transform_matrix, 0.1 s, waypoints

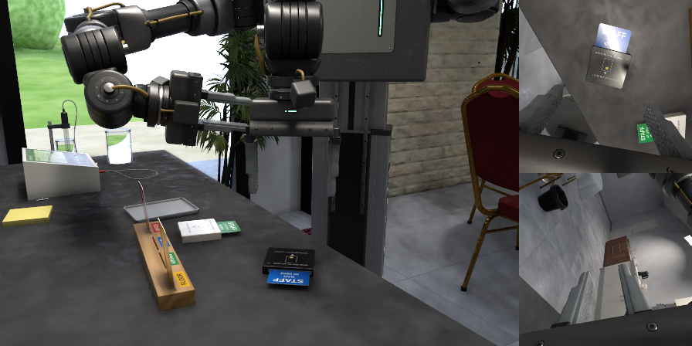R 478 -117 1000, -52 84 -14, 2 17 98, 32. L 586 -6 915, 0 0 -100, 15 -99 0, 98. Camera 1189 141 1085, -92 -30 -24, -30 95 -1
right matrix: -0.856 0.018 -0.517 0.478 -0.507 0.174 0.844 -0.117 0.105 0.985 -0.140 1.000; gripper: 0.032
left matrix: 0.988 0.154 0.003 0.586 0.154 -0.988 -0.001 -0.006 0.003 0.001 -1.000 0.915; gripper: 0.098

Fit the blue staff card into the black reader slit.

done
